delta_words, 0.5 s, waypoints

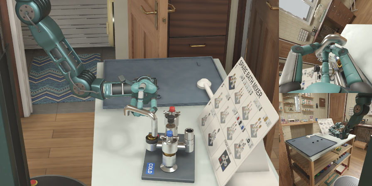R -3 783 1289, -12 15 -98, 4 99 15, 10, tips 0 -26 152, 6 3 152, -7 4 146. Base. Camera 956, 0 48 88, 100 1 0

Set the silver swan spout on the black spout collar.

R left 6 down 2 away 1 tipnear 2 ccw 8 close 10t500529483i488480487m506483491 B500500500
